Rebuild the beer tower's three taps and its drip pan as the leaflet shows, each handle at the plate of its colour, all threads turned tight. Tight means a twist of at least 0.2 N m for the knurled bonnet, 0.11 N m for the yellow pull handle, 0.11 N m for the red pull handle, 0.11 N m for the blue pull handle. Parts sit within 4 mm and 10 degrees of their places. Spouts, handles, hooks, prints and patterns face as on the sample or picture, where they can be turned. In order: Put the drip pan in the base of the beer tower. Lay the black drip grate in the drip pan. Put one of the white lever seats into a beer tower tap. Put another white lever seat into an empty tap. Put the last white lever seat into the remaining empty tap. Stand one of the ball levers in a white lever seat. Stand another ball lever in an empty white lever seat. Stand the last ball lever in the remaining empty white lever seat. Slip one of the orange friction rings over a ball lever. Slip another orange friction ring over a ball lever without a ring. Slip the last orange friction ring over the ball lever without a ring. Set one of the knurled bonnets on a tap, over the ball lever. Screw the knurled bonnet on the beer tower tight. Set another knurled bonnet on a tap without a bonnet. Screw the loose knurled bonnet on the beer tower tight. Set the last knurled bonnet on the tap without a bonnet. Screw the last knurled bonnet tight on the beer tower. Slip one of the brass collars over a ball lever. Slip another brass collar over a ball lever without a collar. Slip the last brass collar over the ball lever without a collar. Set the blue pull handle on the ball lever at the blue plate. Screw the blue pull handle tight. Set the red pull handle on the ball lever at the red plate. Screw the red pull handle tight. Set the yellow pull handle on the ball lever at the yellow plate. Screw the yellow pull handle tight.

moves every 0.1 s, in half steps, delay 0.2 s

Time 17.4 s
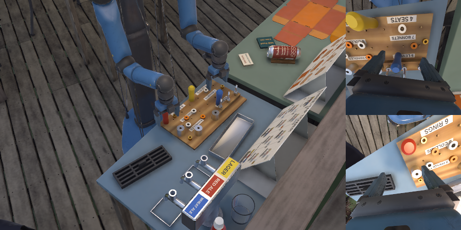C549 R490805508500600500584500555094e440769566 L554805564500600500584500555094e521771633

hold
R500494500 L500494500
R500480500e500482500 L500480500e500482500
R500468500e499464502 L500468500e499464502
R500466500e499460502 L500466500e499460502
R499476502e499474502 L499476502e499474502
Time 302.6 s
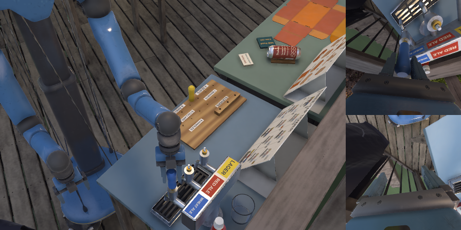C549 R400798409500600500584500554094e351761468 L497755397501596473600500505040e461729480

L499498506534492502500
L499498506521454503500
L498498504506412501500
L499500502500394500500
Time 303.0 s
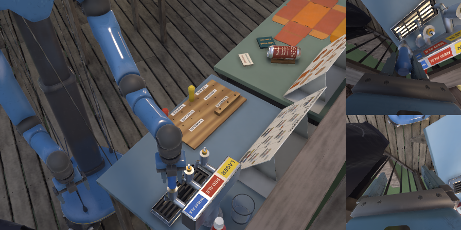C549 R400798409500600500584500554094e351761468 L497755398500600499599500513040e463713470

L500500500500392500500
L500500500500392500500
L500498500500392500500
L500500500500390500500
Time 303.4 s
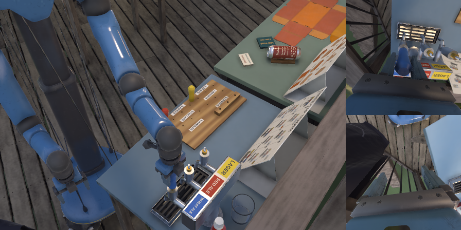C549 R400798409500600500584500554094e351761468 L497755399500600500569500573040e463711469

L500500500501390498500
L499498502501390498500
L499498502498392499500
L500500500498392499500
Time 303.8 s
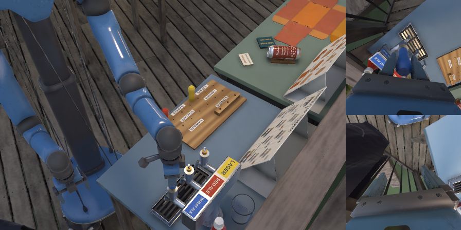C549 R400798409500600500584500554094e351761468 L497755399500600501483499598040e463711469

L500500500500390500500
L500498500500390500500
L500500500500392500500
L500500500500392500500
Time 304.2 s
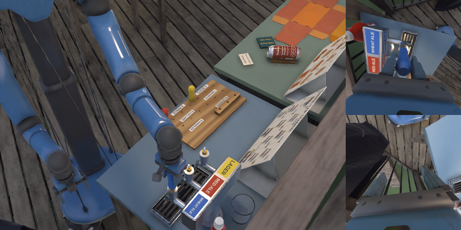C549 R400798409500600500584500554094e351761468 L497755399500600500416500554040e463711469

L499498502500398500460
L499498502500436500500
hold
hold
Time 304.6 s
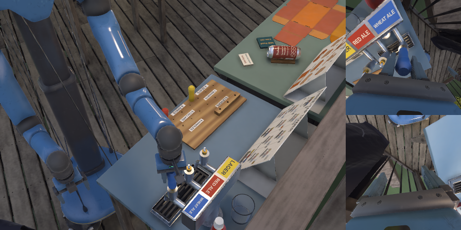C549 R400798409500600500584500554094e351761468 L497755399500600500401500487040e463711469

hold
hold
L498500499500508500500
L498500499500550500500
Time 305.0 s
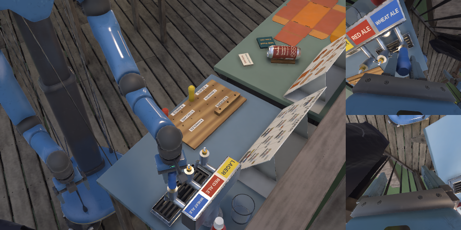C549 R400798409500600500584500554094e351761468 L497755399500600500403500477033e463711469

L500500500500594500500
L500500500500614500500
L500500500500618500500
L500500500500618500500
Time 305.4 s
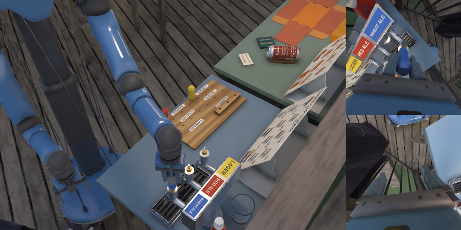C549 R400798409500600500584500554094e351761468 L497755399500600500403500525033e463711469

L500500500500618500500
L500500500499618502500
L500500500499618502500
L500500500500618500500
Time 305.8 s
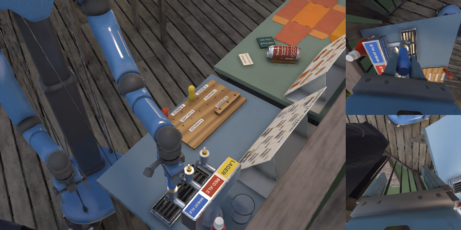C549 R400798409500600500584500554094e351761468 L497755399500600500459500591033e463711469

L500500500500620500500
L500500500500618500500
L499500502500618500500
L499500502500618500500
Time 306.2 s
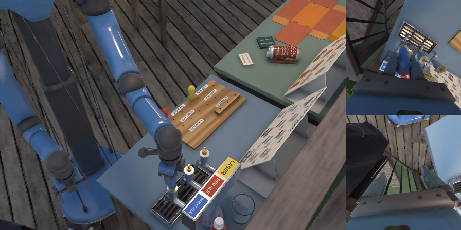C549 R400798409500600500584500554094e351761468 L497755399500600500546500589033e463711469

L500500500500618500500
L500500500502620501500
L500500500500620500500
L499500502500618500500
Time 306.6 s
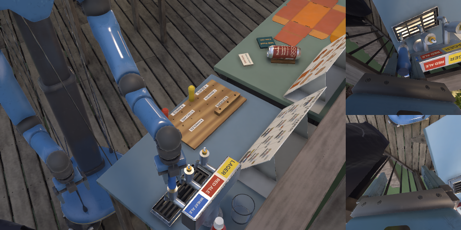C549 R400798409500600500584500554094e351761468 L497755399500600500598500519033e463712469

L500500500500618500500
L500500500500618500500
L502500501500618500500
L502500501500618500500
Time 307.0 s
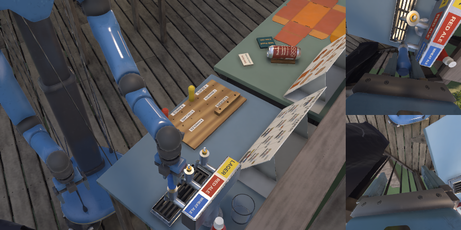C549 R400798409500600500584500554094e351761468 L497755399500600500576500435033e463712469

L500500500500618500500
L500500500500618500500
L500500500500620500500
L500500500500618500500
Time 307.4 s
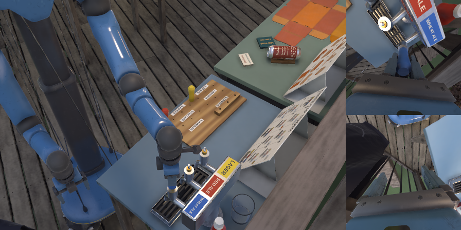C549 R400798409500600500584500554094e351761468 L497755399500600500508500400033e463711469

L499500502500610500500
L499500502500568500500
L500500500500524500500
hold
